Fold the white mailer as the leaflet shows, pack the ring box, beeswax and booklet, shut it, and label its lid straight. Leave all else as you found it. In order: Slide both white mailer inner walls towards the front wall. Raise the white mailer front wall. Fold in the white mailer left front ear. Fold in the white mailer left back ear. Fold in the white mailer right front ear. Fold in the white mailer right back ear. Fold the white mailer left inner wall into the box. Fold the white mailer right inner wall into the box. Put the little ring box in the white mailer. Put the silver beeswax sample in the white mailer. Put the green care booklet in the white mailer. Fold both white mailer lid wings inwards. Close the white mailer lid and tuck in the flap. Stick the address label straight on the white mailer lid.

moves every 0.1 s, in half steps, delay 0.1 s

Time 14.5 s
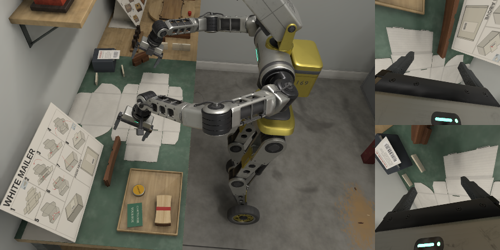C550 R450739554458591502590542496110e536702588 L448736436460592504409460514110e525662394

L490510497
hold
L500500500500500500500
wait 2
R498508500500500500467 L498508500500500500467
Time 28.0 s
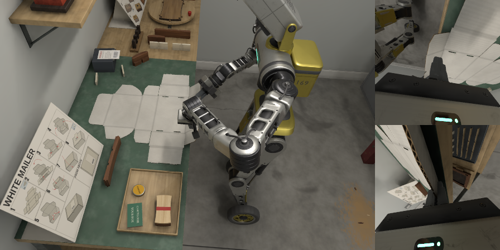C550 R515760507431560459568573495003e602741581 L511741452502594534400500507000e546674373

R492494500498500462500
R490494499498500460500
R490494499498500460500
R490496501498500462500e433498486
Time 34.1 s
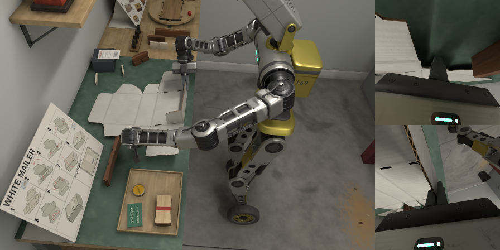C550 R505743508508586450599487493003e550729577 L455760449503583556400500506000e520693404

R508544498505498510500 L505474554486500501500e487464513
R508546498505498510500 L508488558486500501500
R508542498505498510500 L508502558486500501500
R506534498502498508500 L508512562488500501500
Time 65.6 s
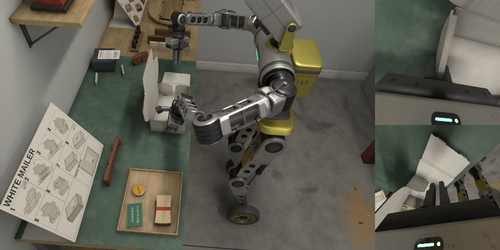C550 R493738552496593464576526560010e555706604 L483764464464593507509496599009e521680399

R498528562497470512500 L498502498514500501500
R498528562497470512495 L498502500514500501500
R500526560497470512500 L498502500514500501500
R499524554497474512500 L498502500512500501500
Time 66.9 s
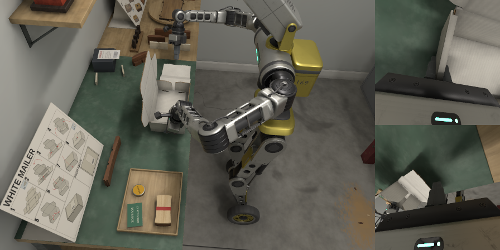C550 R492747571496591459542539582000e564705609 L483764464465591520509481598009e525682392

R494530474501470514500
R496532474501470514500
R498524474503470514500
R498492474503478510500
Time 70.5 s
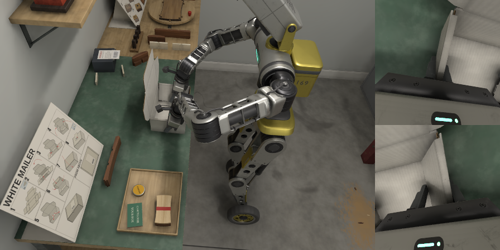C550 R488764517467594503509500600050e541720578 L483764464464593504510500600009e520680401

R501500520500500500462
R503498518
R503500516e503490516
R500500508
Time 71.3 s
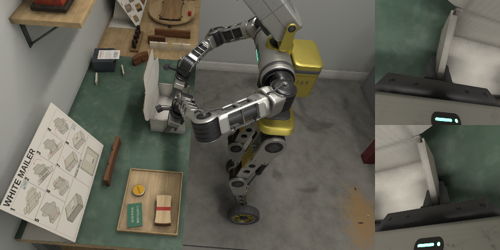C550 R488764522467594503509500600010e543718582 L483764464464593504509500600009e520680401

R500500500500500500495
hold
hold
hold
R496508500500500504508
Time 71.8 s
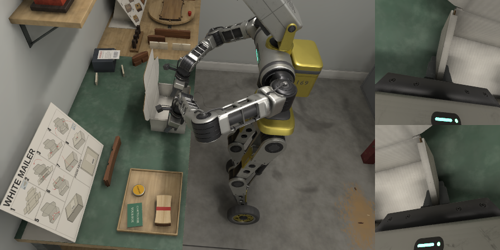C550 R488764522467594503509500600009e543718582 L483764464464593504509500600009e520680401

R492516500501500510500
R492528500
R496534502
R500534502
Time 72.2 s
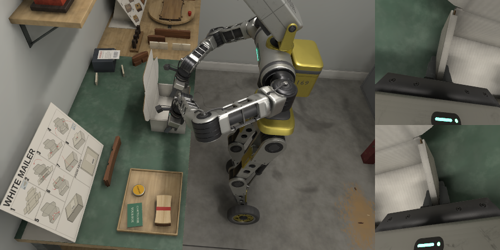C550 R487765522464593503509500600010e543719582 L483764464465593503509500600009e520680401

R500534502502500502510
R500534502502500502504
R500532504502500502497
hold
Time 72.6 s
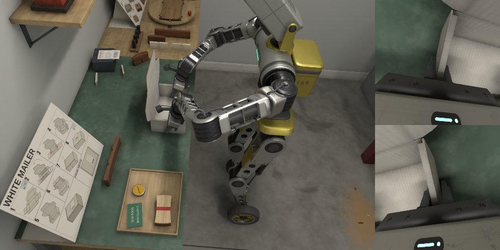C550 R487765521464593503509500600014e543719582 L483765464465593503509500600009e520680401

hold
R498532504502500504497
hold
hold
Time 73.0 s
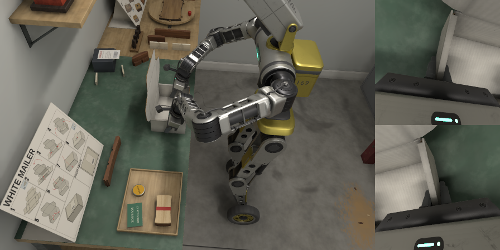C550 R487765521464593502508501600014e543719582 L483765464465593503509500600009e520680401

hold
hold
R498532504502502504508 L494500500500500506513
hold
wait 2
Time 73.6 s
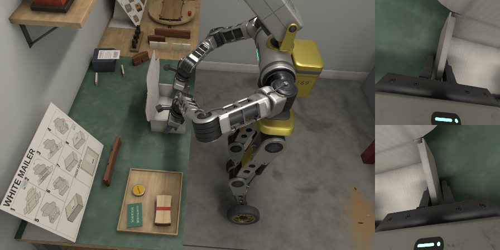C550 R487765521464593502509501600022e543719582 L483764464463593503509500600022e520680401

R498514506502500504503 L498490500500500500503
R498482506 L498464500
R498448502502502506503 L496440500
R498422500e492490500 L498432500e506458492
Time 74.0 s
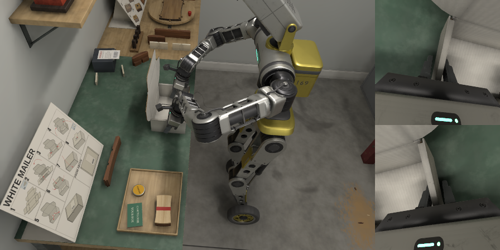C550 R487764522465594503508500600025e543719582 L483761464463593503509500600025e520678400

R500418500e478468503 L498432502500500500505
R500422500 L496434500
R501432512498498500503 L501446486500492498514
R508454534492496498500 L510466461504478496500
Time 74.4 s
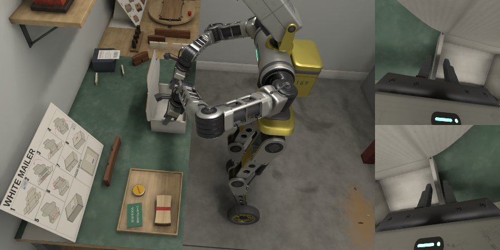C550 R487747522462593504509500600028e539713583 L482746465462593503509500600030e522670398

R511468551488496499500 L515478445506468494513
R513474555486494501500 L518484439506464492500
R513474553486494501500 L518484439506464492514e535490456
R513474555486494499500 L516484439508464494500e536490462
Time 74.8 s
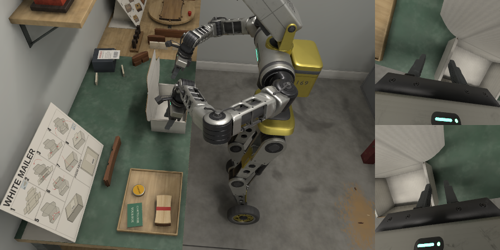C550 R489738531463593495506508600031e545709593 L485740454466594499488497599057e528668390

R513474555486494499503 L512490435508462494500
R513474555486496499500 L506500430505462492500
R513474555486496499500 L499506424505464492500
R513472555486494501500 L497508424506464494500
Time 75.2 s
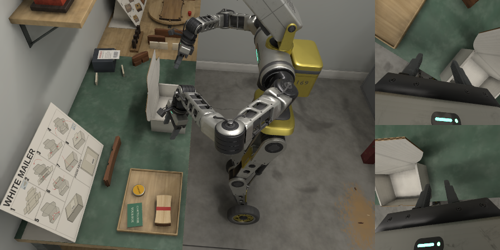C550 R492732543464592484502518598034e556705605 L488738440472596496461493592071e536667381

R513472553488494501500 L497510424506464494500
R513474553488496499500 L497510424505464492500
R509480544490496499500 L497508424505464492500
R505490522 L497506424506464494500e535504478
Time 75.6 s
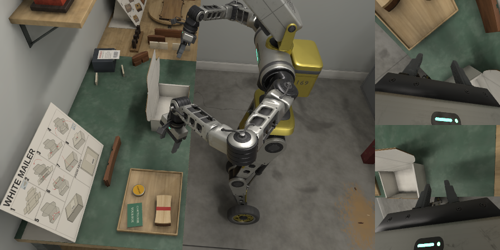C550 R495726555464590473498528596034e568698613 L487740424479598494437492578071e544670374

R500498504498500500500 L497508424506464494500e531502482
L497508424506462494500e531504482
L497508426506462494500e525508486
L497508426506464494500e521506489
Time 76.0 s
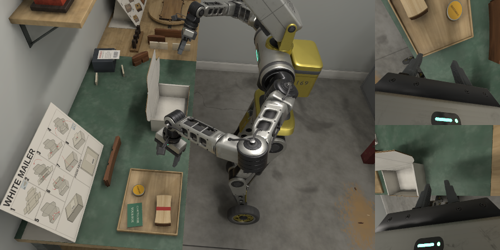C550 R496725557465589470497531595034e571696615 L487741409485599493421492560071e551671370

L499510426508464494500
R500500500 L497508426508464494500
L497512422505464492500
L497520414505464492500
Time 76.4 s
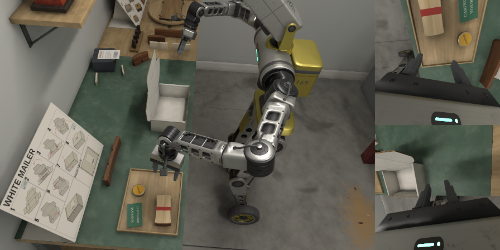C550 R496725557465589470497531595034e571696615 L486743391492600496406494532071e556673367

L496526408506466494500
L496526406506466494500
L496522428504474496500
L498512462502486498500
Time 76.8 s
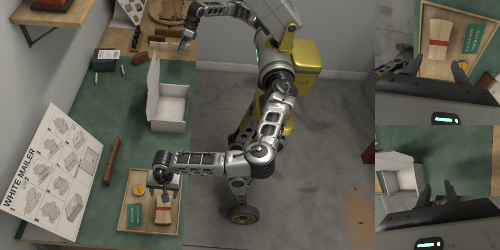C550 R496725557465589471498531595034e571696615 L486748372499600499400499506071e556675367

L499504488
hold
hold
L500500494498494500500
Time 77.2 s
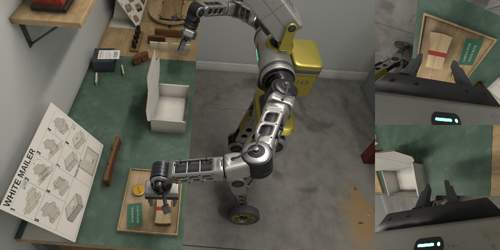C550 R496725557465589471498531595034e571696615 L485749367500600500400500500071e555675368

L499506488500490500500
L499538490500492500500e490504505
L500570496e481514509
L500568500e481514509
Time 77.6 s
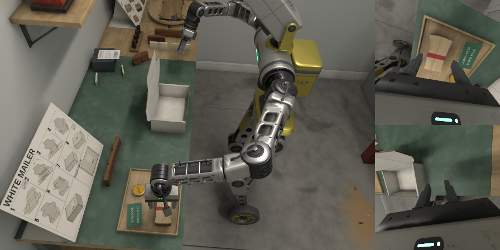C550 R496725557465589470498531595034e571696615 L485752365500600500400500495071e554676368

L502546500
L500520500
hold
hold
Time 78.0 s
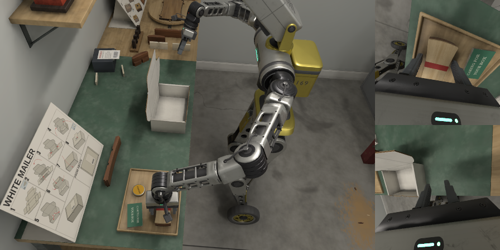C550 R496725557465589471498531595034e571696615 L485763365500600500400500495071e551678370

L500500502500500500496
hold
L500500500500500500496
hold
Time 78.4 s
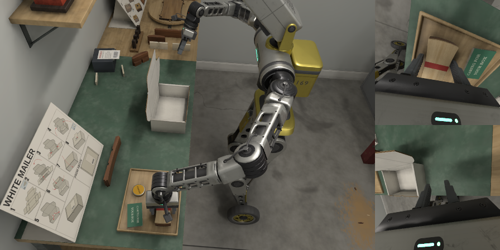C550 R496725557465589471498531595034e571696615 L485763365500600500400500495067e551678370

L500500500500500500496
hold
L500500500500500500496
hold
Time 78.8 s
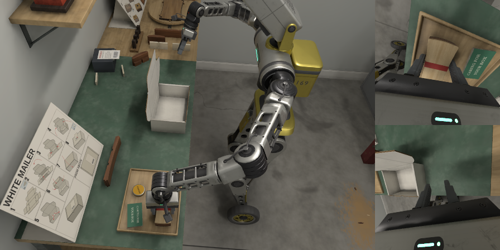C550 R496725557465589471498531595034e571696615 L485763365500600500400500495059e551678370

L500500500500500500496
hold
L500500500500500500496
hold
L500496500
L500478500
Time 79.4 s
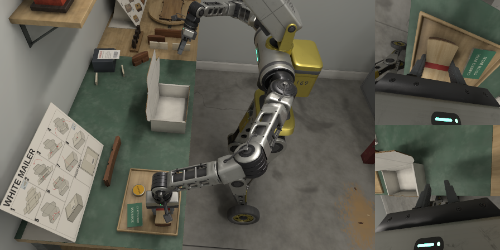C550 R496725557465589471498531595034e571696615 L485763365500600500400500495053e551678370

L500458500
L500450500
L500452500
L498468500
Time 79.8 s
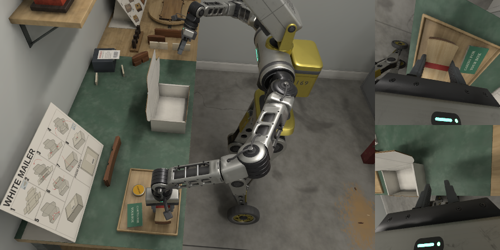C550 R496725557465589471498531595034e571696615 L485756365500600500400500495052e553676369

L500486500
hold
L500500500
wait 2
L502486530500516500500
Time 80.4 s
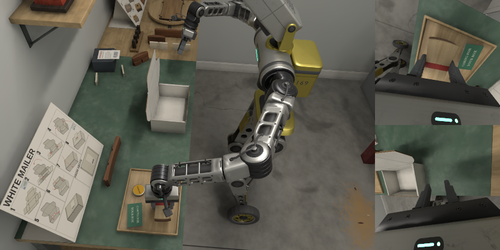C550 R496725557465589471498531595034e571696615 L485752365500600500400500495052e554675368

L504472558500532500500
L504464570500538500500
L504466570500538500500
R500500500 L504468570500538500500
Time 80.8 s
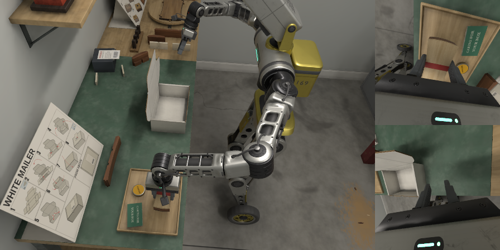C550 R496725557465589471498531595034e571696615 L486747375500600500401500514052e555674367

L504468572502538500500e492484504
L507476576500538498500
L505486584500536498500
L505494586500536500500
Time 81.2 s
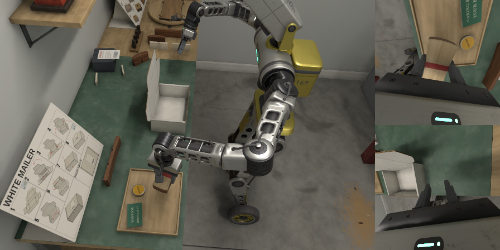C550 R496725557465589471498531595034e571696615 L487741388499600500407500538052e554672368

L505494586502538500500
L505492586502538500500
L505492588500538500500e465484522
L505494588500538500500
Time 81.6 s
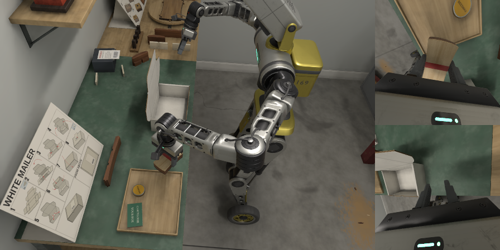C550 R496725557465589471498531595034e571696615 L488740407500600500422500562052e548671371

L505492586500538500500
L507492586500536500500
L505494586500536500500
L503496588502538498500
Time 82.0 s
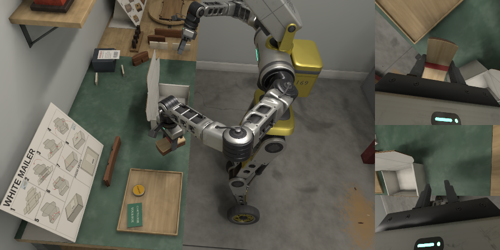C550 R496725557465589471498531595034e571696615 L489738428499600499445500583052e539668378

L498496592502538500500e449490553
L492498599500538500500e444488566
L486500603500538500500e443492576
L484502605500536500500
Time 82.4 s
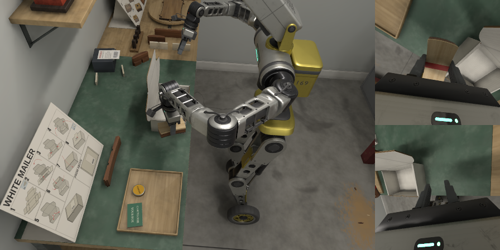C550 R496725557465589471498531595034e571696615 L489737448500600500470500596052e528667390

L484504605502536500500
L484514599502536500500
L483530589500532502500
L488556559500522502500
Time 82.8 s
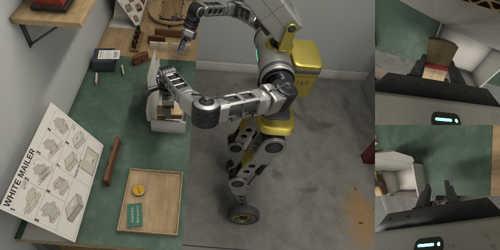C550 R496725557465589471498531595034e571696615 L486739470501600500497500600052e517668407

L494578526e488536533
L498588504502502500500
L500584500
L500566500
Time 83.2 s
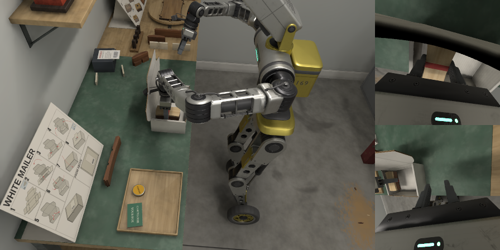C550 R496725557465589471498531595034e571696615 L484751478500600500508500600052e514676417

L500542498500500502510
L500518498500500500508
hold
L500500500
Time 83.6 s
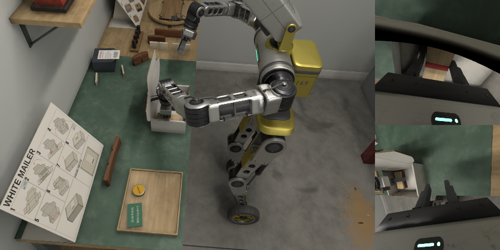C550 R496725557465589471498531595034e571696615 L484764478500600500508500600060e513682418

hold
hold
L500474500
L500446500
L500428500e499456490
